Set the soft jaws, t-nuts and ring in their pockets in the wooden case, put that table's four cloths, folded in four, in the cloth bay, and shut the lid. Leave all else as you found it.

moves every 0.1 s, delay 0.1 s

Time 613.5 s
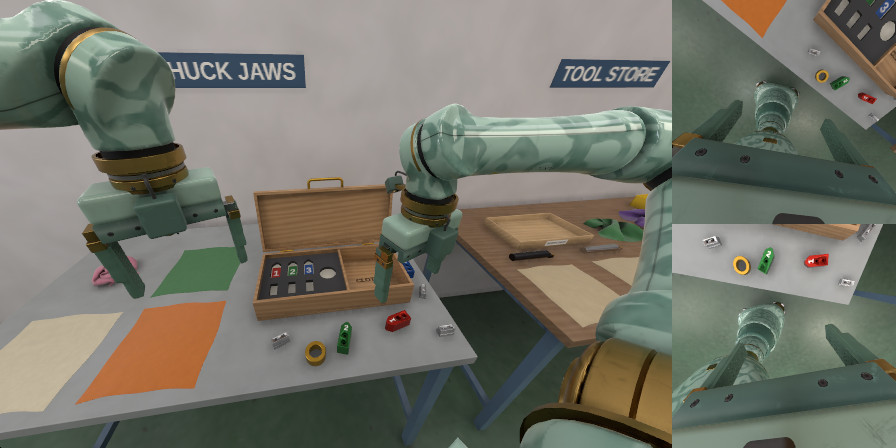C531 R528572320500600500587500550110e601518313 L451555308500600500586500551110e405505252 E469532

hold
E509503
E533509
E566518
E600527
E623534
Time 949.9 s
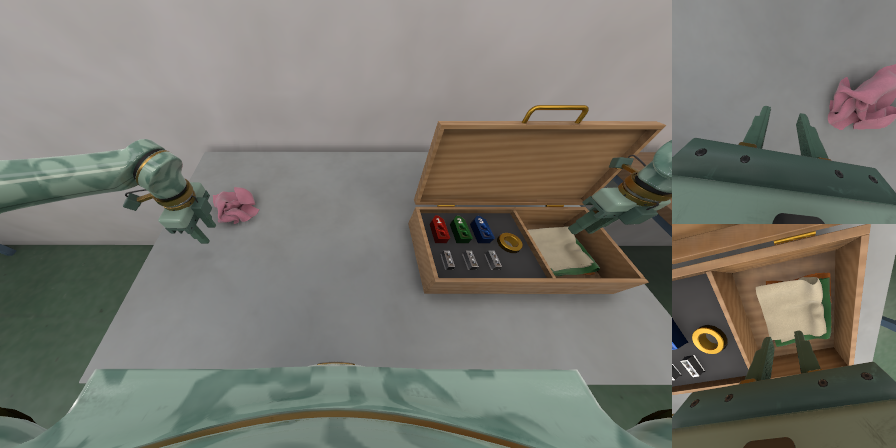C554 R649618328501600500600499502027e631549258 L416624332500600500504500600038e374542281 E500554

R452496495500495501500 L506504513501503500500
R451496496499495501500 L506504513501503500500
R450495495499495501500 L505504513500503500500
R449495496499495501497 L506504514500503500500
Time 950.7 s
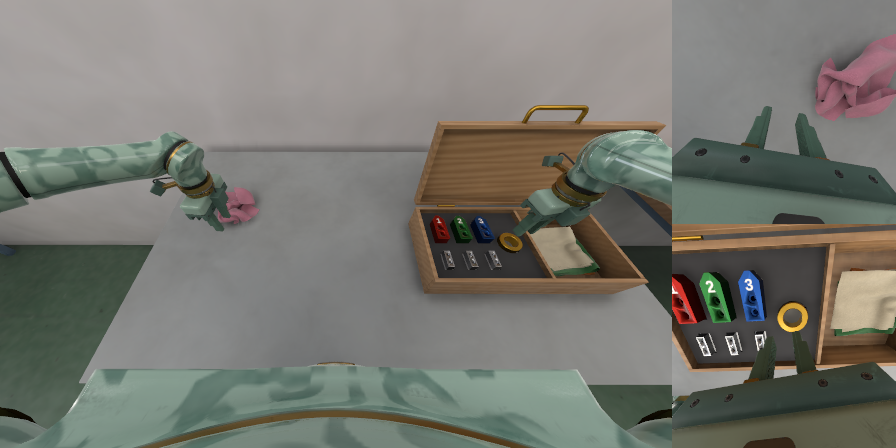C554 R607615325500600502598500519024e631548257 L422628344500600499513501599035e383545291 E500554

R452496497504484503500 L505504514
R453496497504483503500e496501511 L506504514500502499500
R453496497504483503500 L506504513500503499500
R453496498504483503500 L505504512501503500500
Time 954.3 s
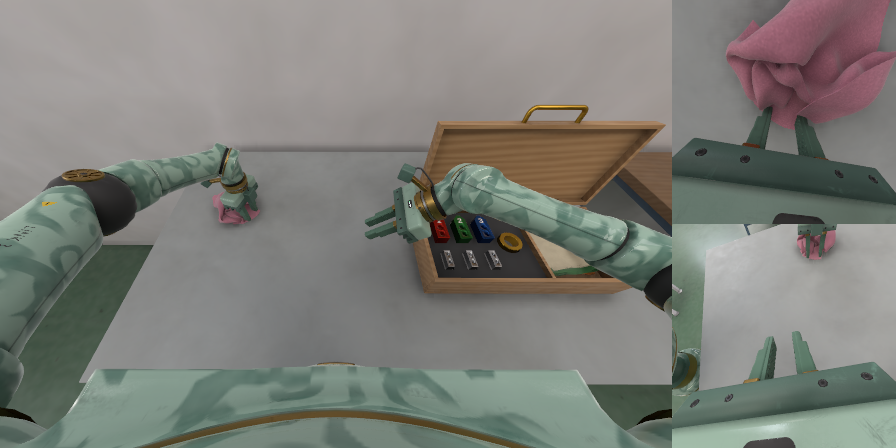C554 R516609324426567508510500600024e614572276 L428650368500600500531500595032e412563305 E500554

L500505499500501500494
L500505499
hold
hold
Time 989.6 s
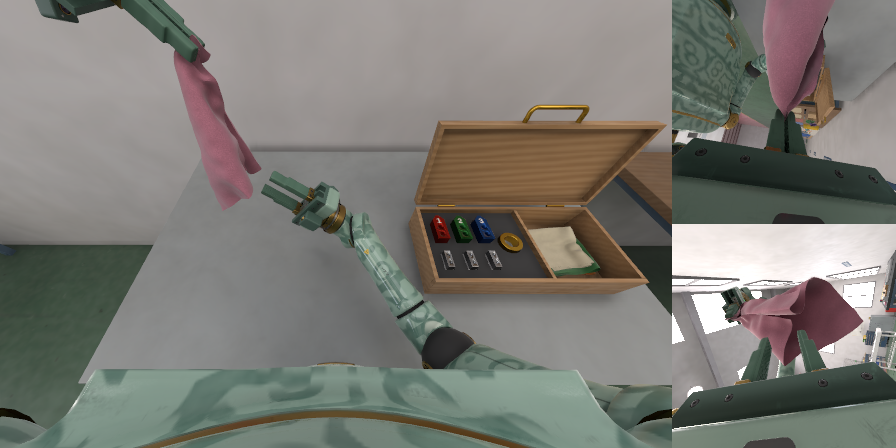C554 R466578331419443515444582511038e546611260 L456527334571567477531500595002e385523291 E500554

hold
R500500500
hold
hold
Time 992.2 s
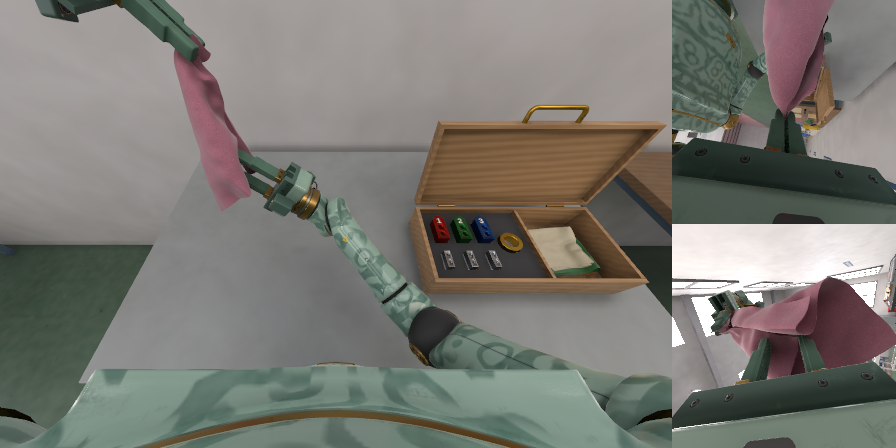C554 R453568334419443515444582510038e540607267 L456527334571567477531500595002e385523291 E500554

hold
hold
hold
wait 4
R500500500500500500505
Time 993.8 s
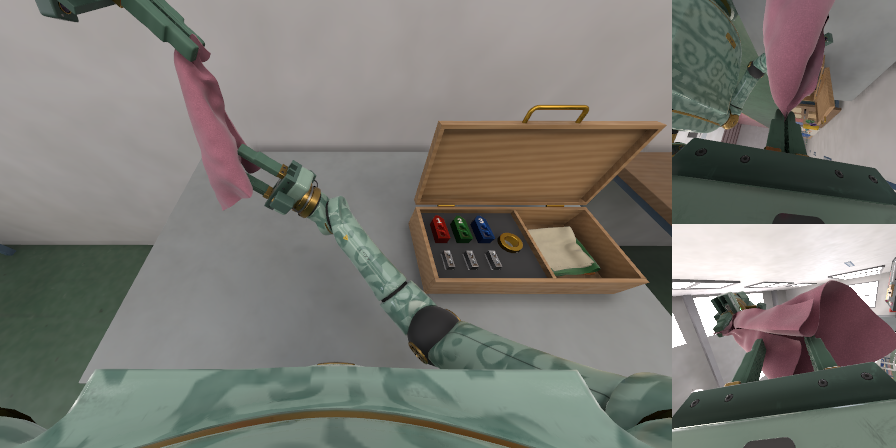C554 R453568335420442516443582510054e540606268 L456527334571567477531500595002e385523291 E500554

hold
hold
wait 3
R501499499500500500493
R502497499500500500486
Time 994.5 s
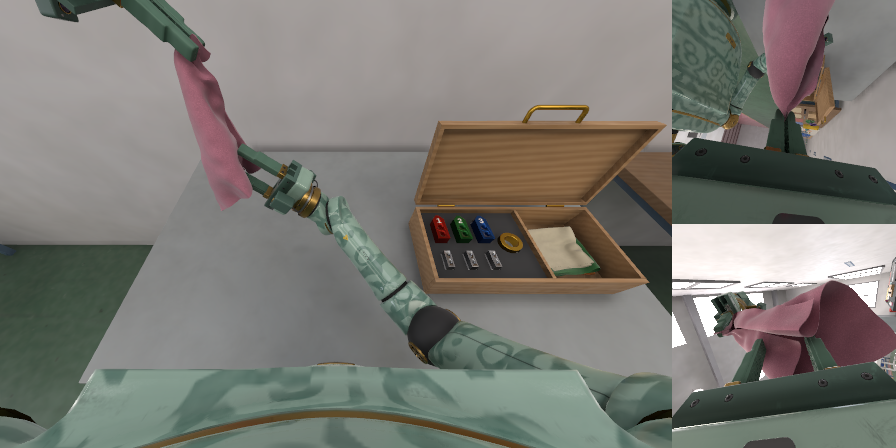C554 R453568334420442516443582510054e540606268 L456527334571567477531500595002e385523291 E500554

R502496499
R502496499500500500490
R502497499500500500490
R502497499501500500496
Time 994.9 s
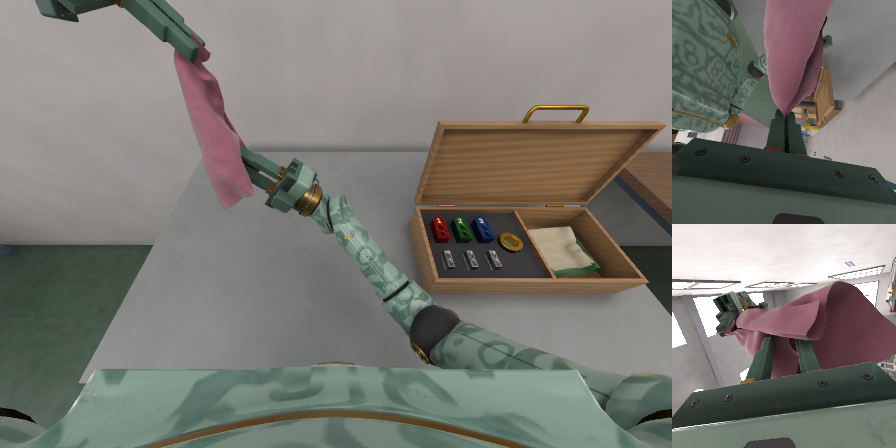C554 R454566334420442516443582510030e541607268 L456527334571567477531500595002e385523291 E500554

R502496499
R502495499500500500494
R502496499
R502496499500500500493
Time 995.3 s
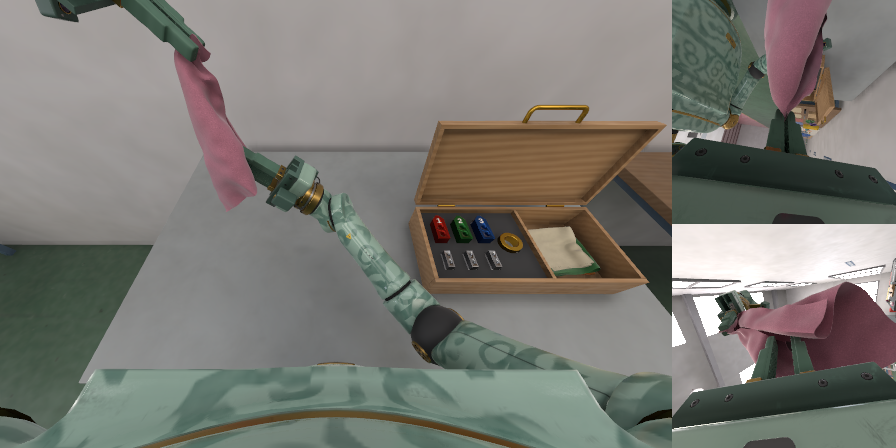C554 R455565334420442515443582511020e542607268 L456527334571567477531500595002e385523291 E500554

R501496499
R501496499
hold
hold
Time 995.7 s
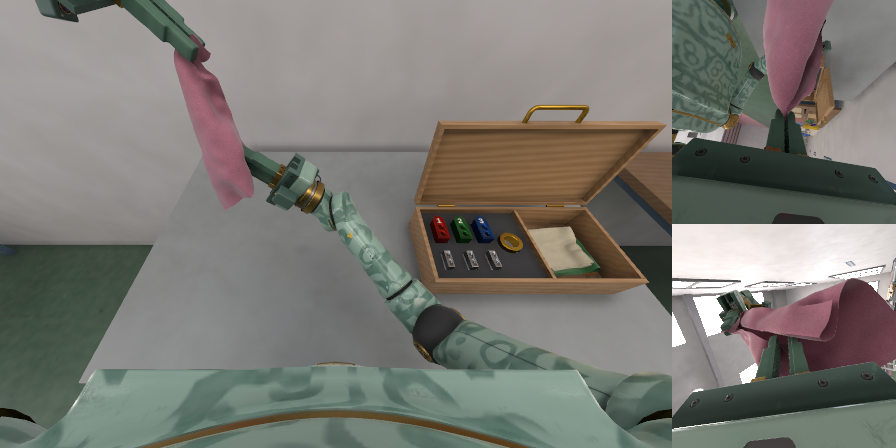C554 R456564334420442515443582511013e542607268 L456527334571567477531500595002e385523291 E500554

hold
R500500500500500500494
R500499500500500500494
R501499499
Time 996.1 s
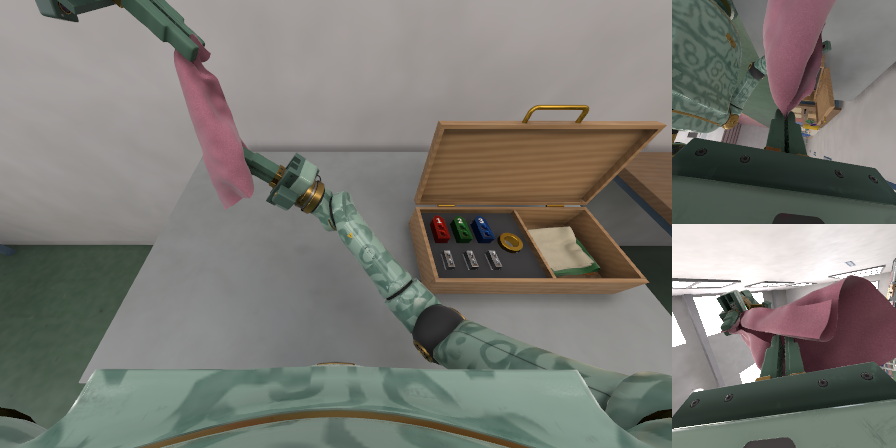C554 R455564334420442515443582511004e542607268 L456527334571567477531500595002e385523291 E500554

R501499499500500500495
hold
hold
hold
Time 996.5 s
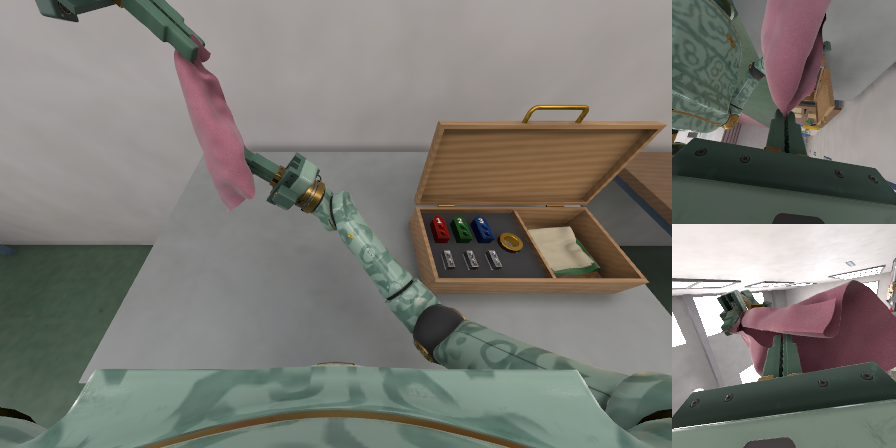C554 R456564334420442515443582511002e542607268 L456527334571567477531500595002e385523291 E500554

hold
hold
hold
hold
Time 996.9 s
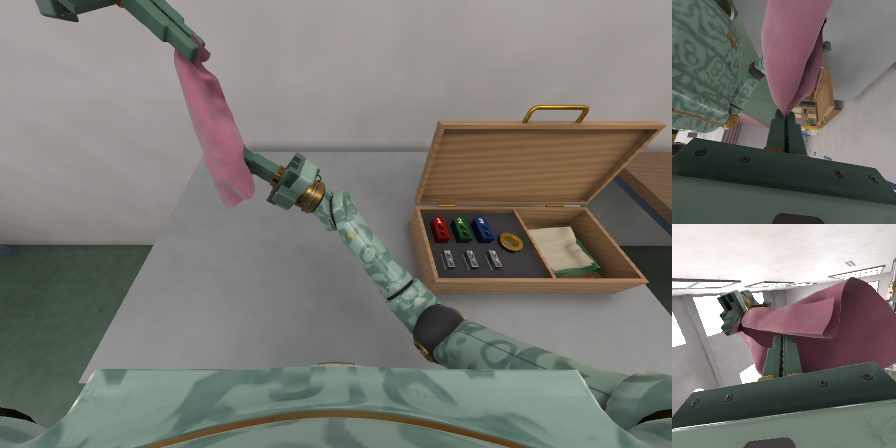C554 R456564334420442515443582511002e542607268 L456527334571567477531500595002e385523291 E500554

hold
hold
R502501500502500499500 L500501500
R505502500504500498500 L499503500
R507502501506500496500 L499504501500499500500
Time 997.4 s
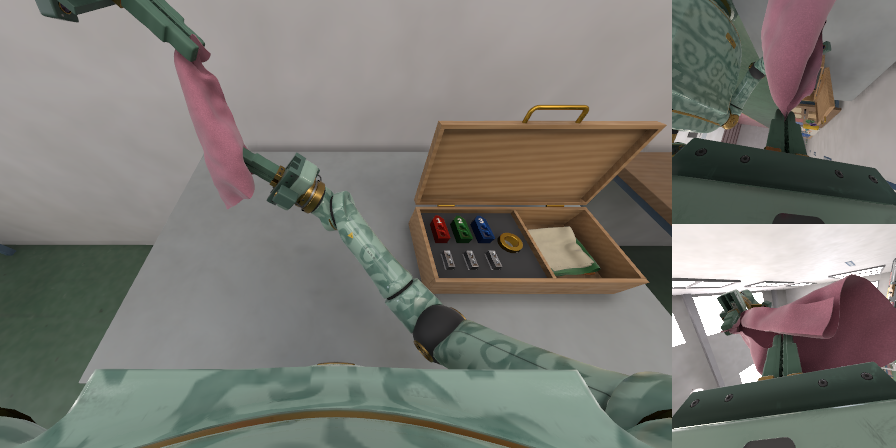C554 R456564334419443514444582512002e543607269 L456528334571567477531500595002e385523291 E500554

R508502502508500494500 L499505502500498500500
R509503501510500493500 L498505502500498499500
R510504501511500493500 L498506502500498499500
R510504502512500493500 L498506502500498499500
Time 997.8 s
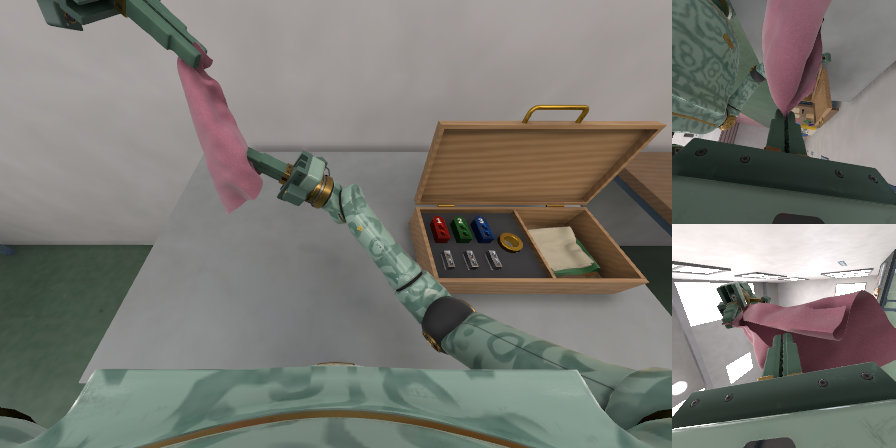C554 R460565335414449508452585522002e549605273 L455530335572566478529500596002e384525290 E500554

R511504502512500493500 L498506501500497500500
R512505502511500493500 L498507502500497500500
R511504502511499493500 L498507502500498499500
R511504502512499493500 L498507502500498499500
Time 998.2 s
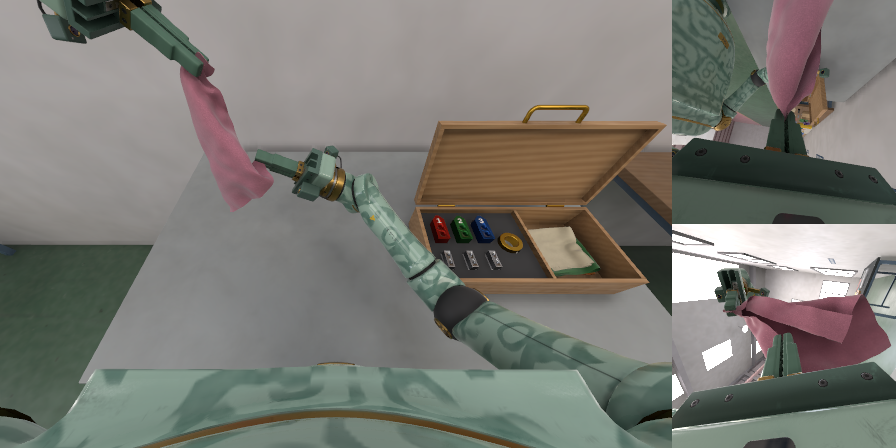C554 R464567336410457500460584536002e555603278 L455533336573566481525500597002e382527289 E500554

R511504503512500493500 L498506502500497499500
R511505502511500493500 L498506502
R511504502511500492500 L498506502500498500500
R511504503511500492500 L498507502500497500500
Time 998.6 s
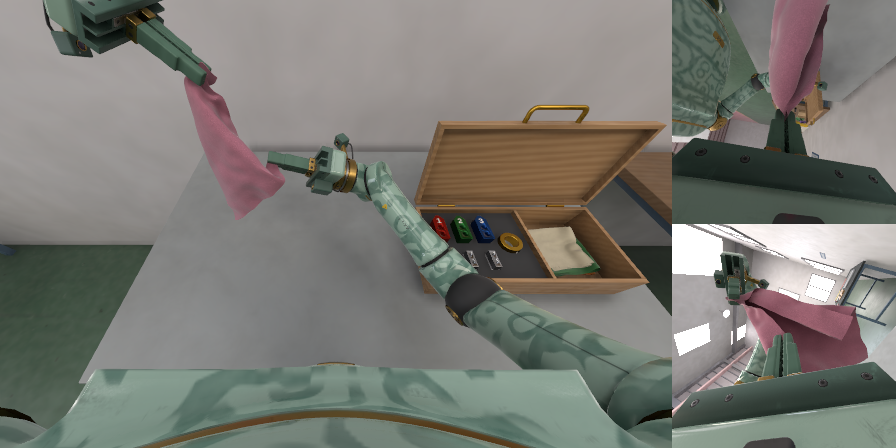C554 R468569337406466494468582548002e559601281 L454536337574565483522500597002e381528288 E500554

R512504503512500493500 L498508503500497499500
R511505503512500493500 L498510503500498499500
R511504504512500492500 L498510503500498499500
R512503504512499492500 L499511504500498499500
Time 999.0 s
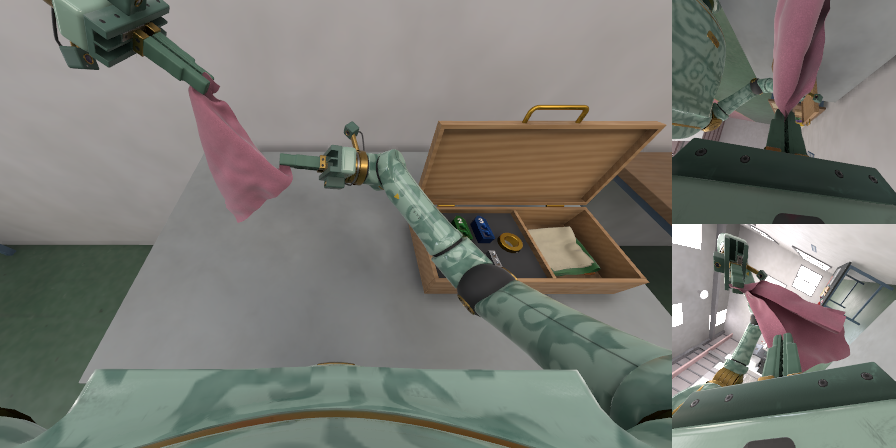C554 R473571338403478490477576561002e564598284 L453539339575564486519500598002e380531287 E500554

R512503504512500492500e514489510 L499511504500497499500
R511504504511500493500e514490508 L498512504500497499500e497503497
R512504504512500493500 L498512504500498499500
R512504504512500492500 L499511504500498499500
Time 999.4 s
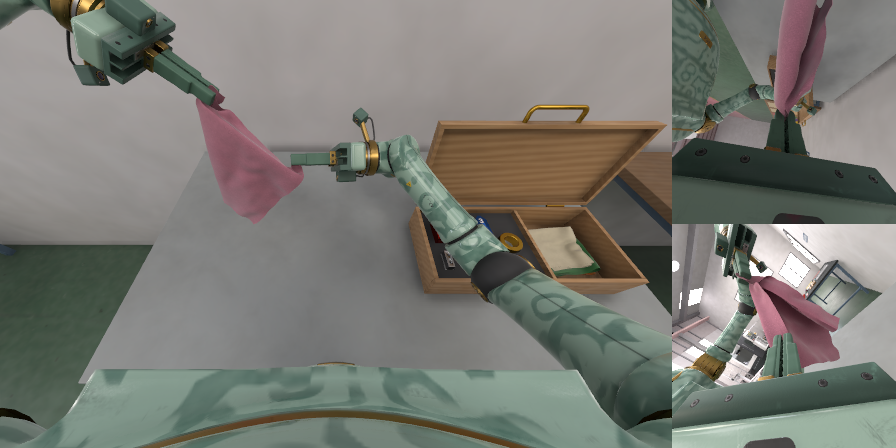C554 R478572340401492487485566573002e570593288 L452544340577563488515500599002e378533286 E500554

R512503504512500492500 L499511504500497499500
R512504504512499492500 L498511504500497499500
R511503504511499493500 L498512504500498499500
R511503505511500493500 L498512505500498499500
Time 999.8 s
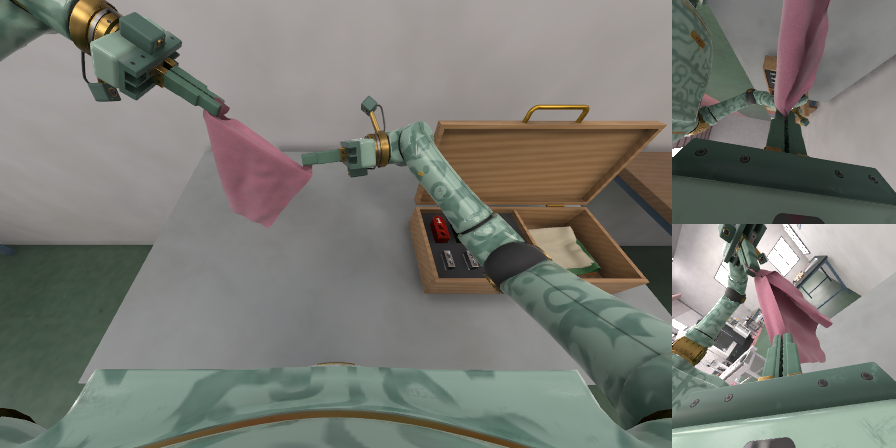C554 R484574342401507486492553585002e575588291 L452550343578562491511500599002e377536285 E500554

R511502505512500492500 L499512505500498499500
R510501505511500492500 L499512505500498499500
R509499505511500493500 L499512505500498499500
R508498505510500494500 L500512505500498499500
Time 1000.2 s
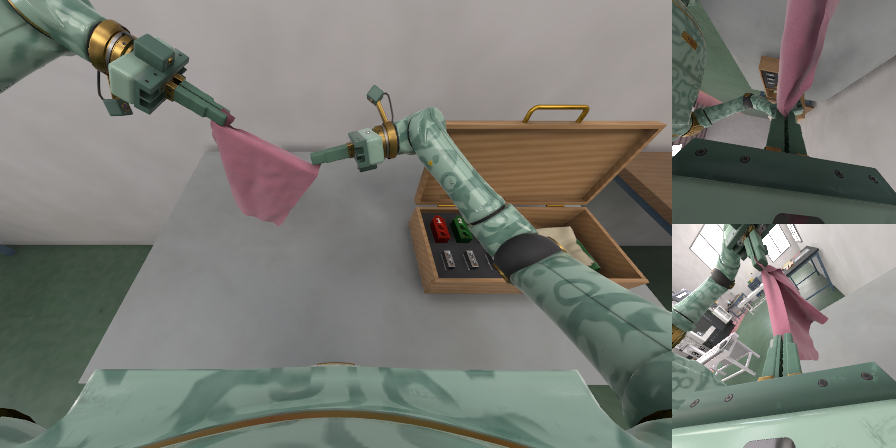C554 R487575344402518488496541591002e578586292 L452555345579560493509500600002e377538285 E500554

R507497505510500494500 L501512505500498499500
R507497505510500493500 L501512505500498500500
R507497505510500493500 L500512505500498500500
R508496506510500494500 L500513505
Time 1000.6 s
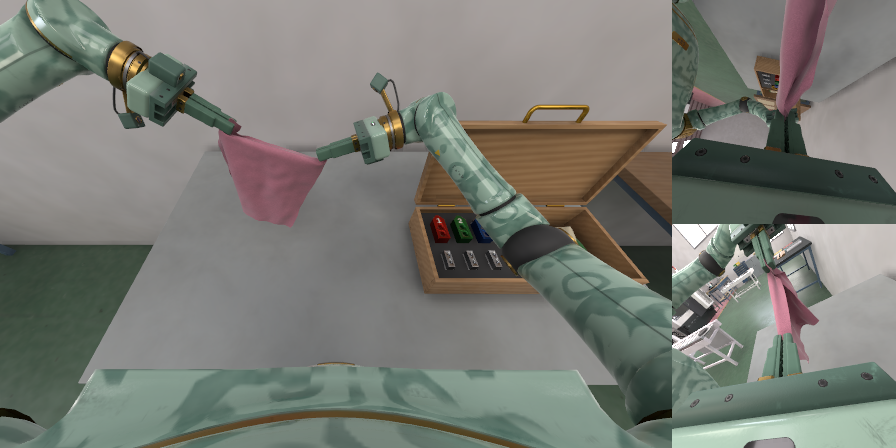C554 R490574346405529491499527596002e580582294 L452560347580559495506500600002e378541286 E500554

R507496505509500494500 L500513505500498499500
R507496505509500493500 L500513505
R507497505509500493500 L500512505500498499500
R507497505509500494500 L500511505
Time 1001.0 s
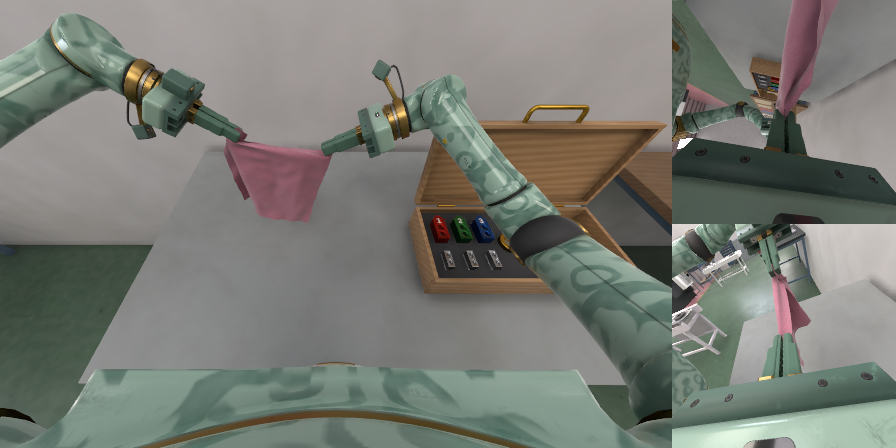C554 R493572349408540496501512599002e582577296 L452567350581558497504500600002e378544286 E500554

R507497505508500495500 L500510504
R506497504507500496500 L499508503501499500500
R505497503505500497500 L498506503
L498503501500499501500
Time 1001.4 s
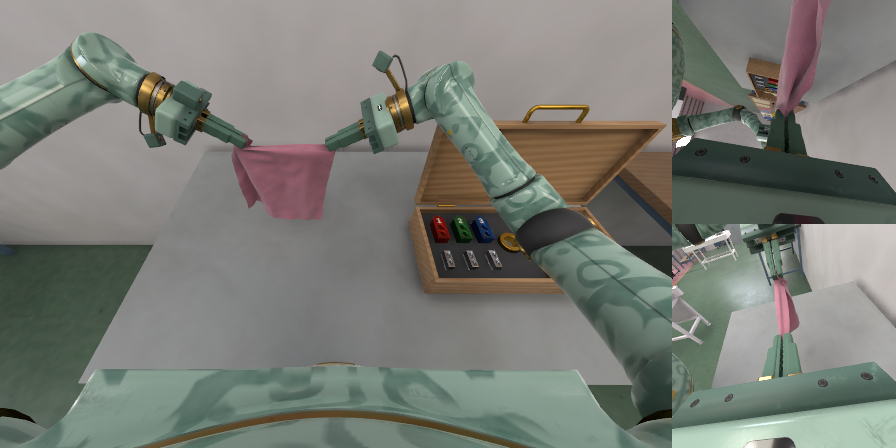C554 R495571351411545501501501600002e583575297 L453571351582557498503500600002e379546287 E500554

hold
R503500500500500499500
L497499500
hold
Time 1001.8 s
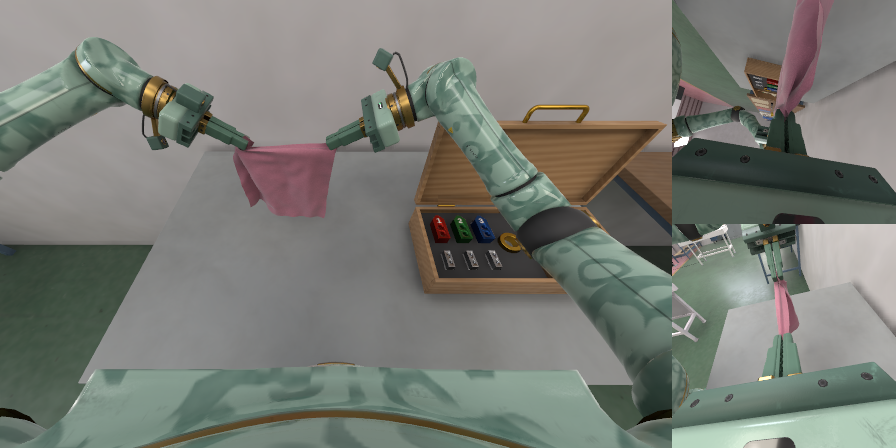C554 R495571351411546501501500600002e583575297 L453571352582557498502500600002e379546287 E500554

hold
hold
hold
hold
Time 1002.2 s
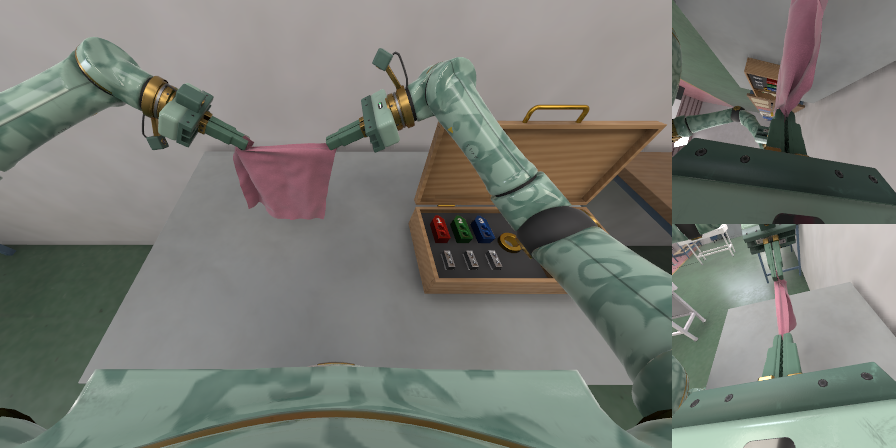C554 R495571351411546501501500600002e583575297 L453571352582557498502500600002e379546287 E500554

hold
hold
hold
hold
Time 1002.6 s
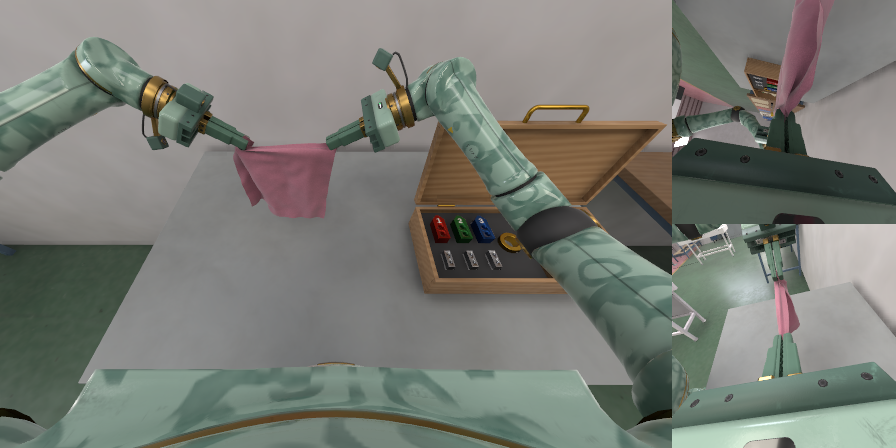C554 R495571351411546501501500600002e583575297 L453571352582557498502500600002e379546287 E500554

hold
hold
hold
hold
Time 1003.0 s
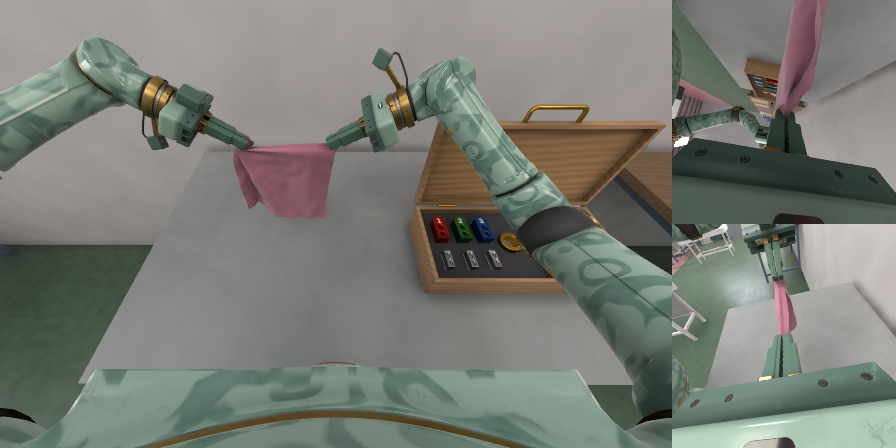C554 R495571351411546501501500600002e583575297 L453571352582557498502500600002e379546287 E500554

hold
hold
hold
hold
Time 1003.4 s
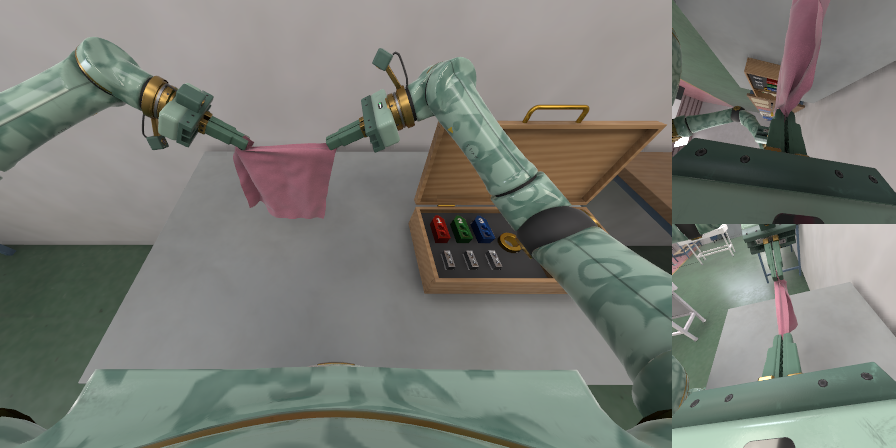C554 R495571351411546501501500600002e583575297 L453571352582557498502500600002e379546287 E500554

hold
hold
hold
R503504498500500498500 L497504499
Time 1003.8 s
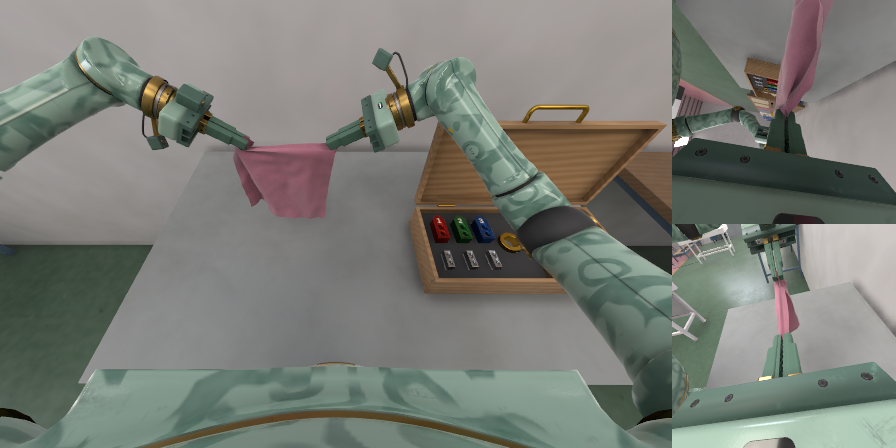C554 R495571351411546501501500600002e583575297 L453571352582557498502500600002e379546287 E500554

R502509497500500497500 L497509497
R502514495500500496500 L497514495500499503500
R501516494500500495500 L497516494500499504500
R502519491500500493500 L498518491500500504500
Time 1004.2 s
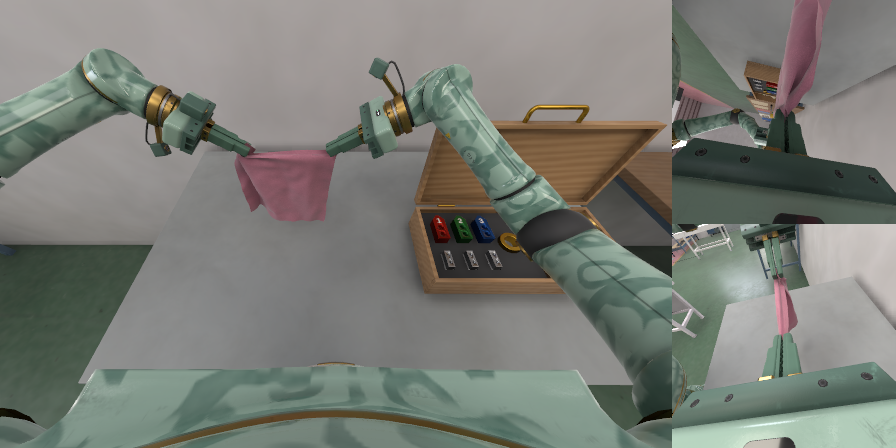C554 R495576350413550501501500600002e583576297 L453576350581559499501500600002e379547286 E500554

R502520488499500493500 L498519488500500504500
R502520484499500492500 L498519484501500505500
R503519480500501492500 L497519480500500505500
R503518478500500492500 L497517478500500505500
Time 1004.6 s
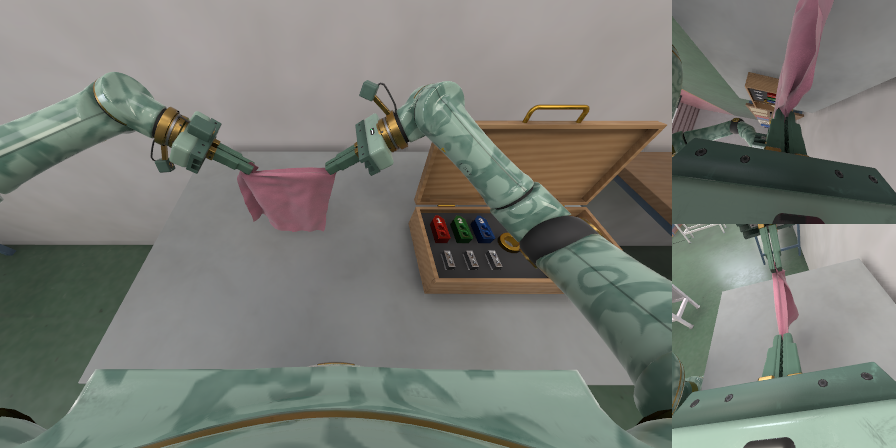C554 R495585343419559501501500600001e586578294 L453585344578563499501500600002e375550282 E500554

R503517476500500493500 L497517476500500505500
R503517475500500493500 L497516475500500504500
R503517475500500493500 L497516475500500504500
R503518475499500493500 L497517475500500504500e490497484
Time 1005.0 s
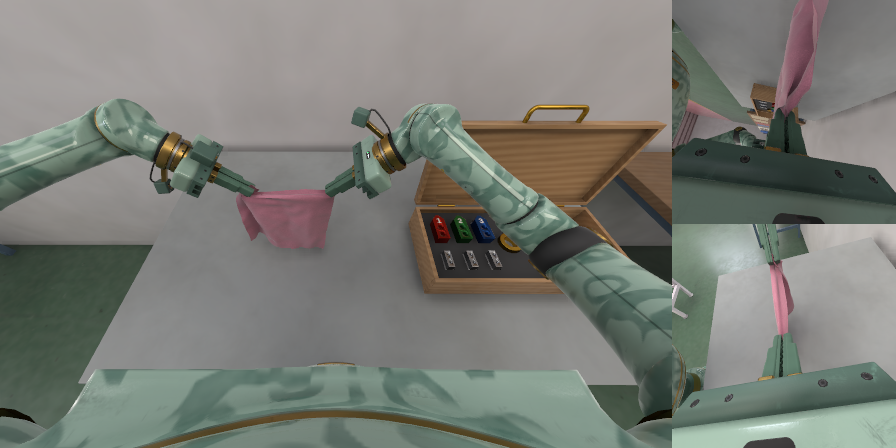C554 R495592334425566502502499600001e589581291 L453592334575567499501500600002e371551276 E500554

R502518475499500494500 L497518475500500504500
R503519476500500494500 L496519476
R503521476500500495500 L496521477500500503500
R502522477500500495500e504511489 L497521477500500504500
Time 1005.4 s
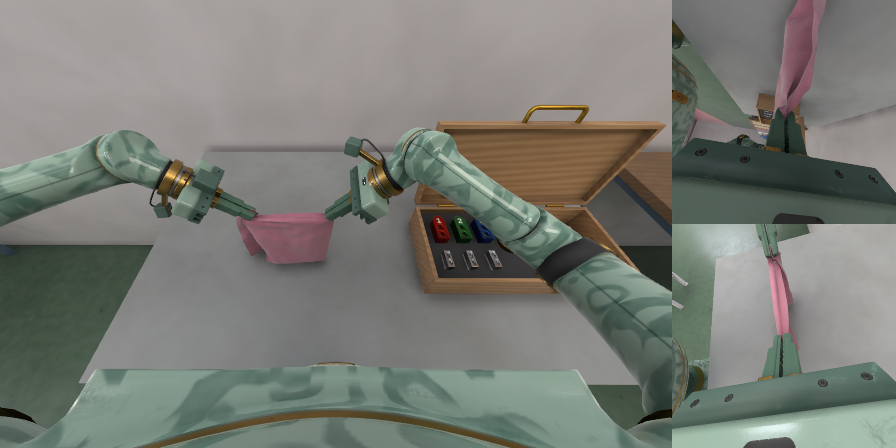C554 R494599325429571501502499600001e591583288 L453599326573569499501499600002e369551271 E500554

R503523477499500495500e503511489 L497522477500500504500
R503523477499500495500e503510489 L497522477500500503500
R503523477500500495500 L497523477500500503500
R503523477500500495500 L496523478500500504500
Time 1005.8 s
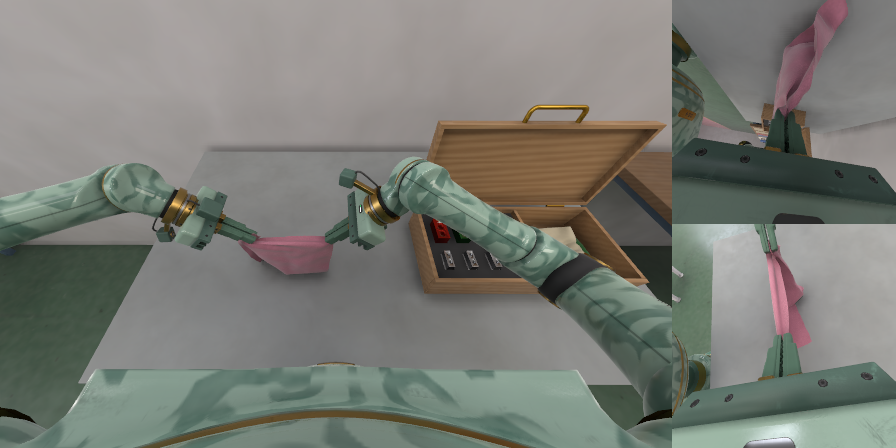C554 R494608316433574501502500600001e592588283 L453608316571571499501499600002e366552266 E500554

R503523478500500495500 L496523478
R503523479499500495500 L497522479500500503500
R503523479500500495500 L497523479500500504500
R503523478500500495500 L497523479499500504500
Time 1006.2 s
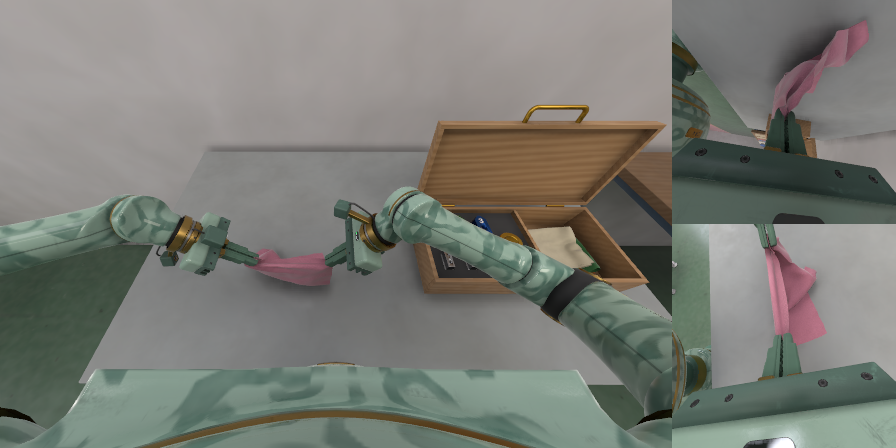C554 R494618307437578501501500600001e593592278 L453618307569573499502499600002e365554262 E500554

R503523479500500495500 L496522479500500504500
R503523479500500495500 L496522479
R503522479500500496500 L496522479500500503500
R503522479499500496500 L496522479
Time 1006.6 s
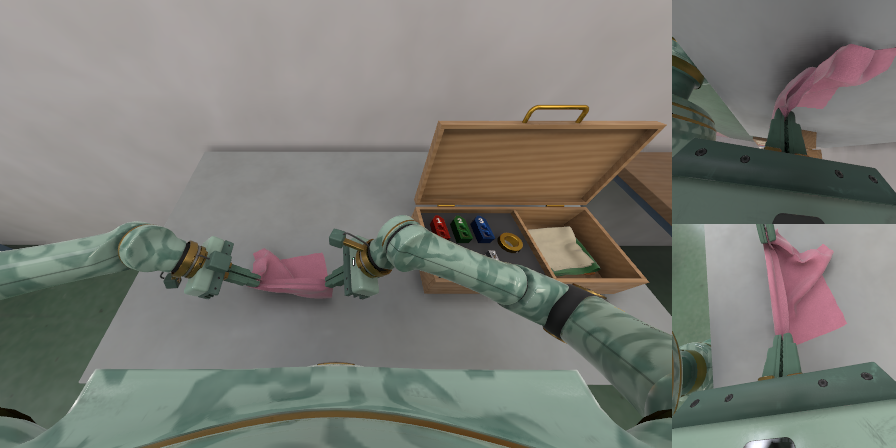C554 R494628297441581501501499600001e593597272 L453629298566575499502500600002e365556259 E500554

R503521480499500496500 L496521480
R503520480500500496500e499510484 L496520480
R503519480500500496500 L496519480500500503500
R503517481 L496517481
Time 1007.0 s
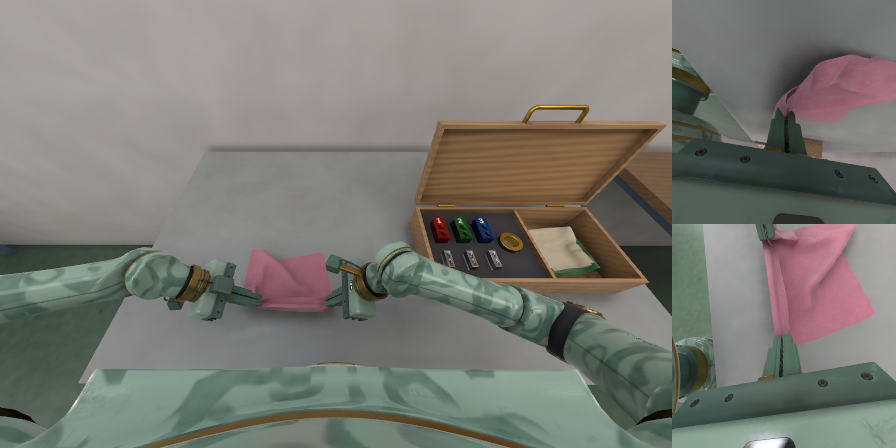C554 R494636290444583501501500600001e592600267 L453636291566575499502500600002e364558257 E500554

R503515481 L496515482
R503513483 L496513484
R503512485 L496512485
R503511489 L496510488
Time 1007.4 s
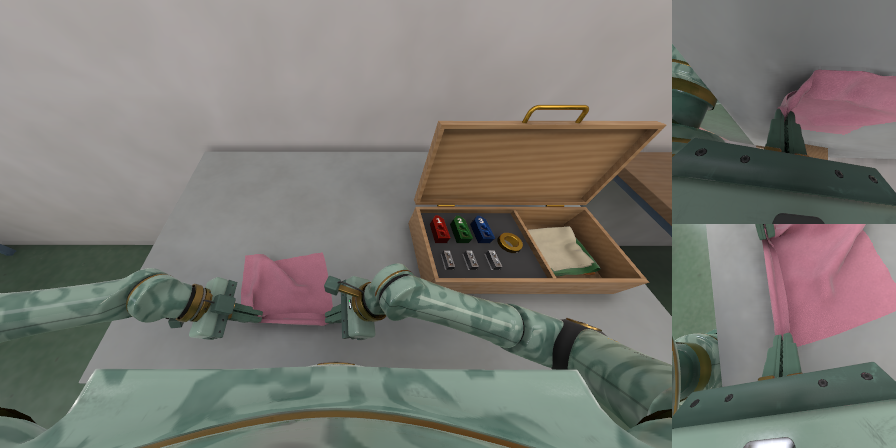C554 R494642283445584501501500600001e592603261 L453642284565576499502500600002e364560255 E500554

R503509492 L496509491
R504508494 L497508495
R504507496 L496507496
R503504497 L496504498
